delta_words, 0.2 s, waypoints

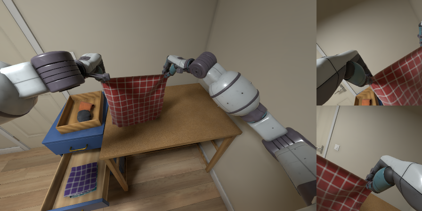R 43 323 649, -41 84 37, -31 -51 81, 0, tips 19 50 153, 31 61 155, 5 61 155. L -251 262 491, -7 85 51, 12 52 -85, 0, tips 17 -48 155, 26 -61 154, 6 -61 154. Base. Head -12 41. Camera 1506, 0 66 75, 100 0 0

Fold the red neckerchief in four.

R right 13 up 15 away 2 tipaway 3 ccw 1 tipright 5t506527489i497482492m502490495 L right 12 down 17 near 5 ccw 7 tipleft 1 open 1t507468488i502517494m501507497 B501500500
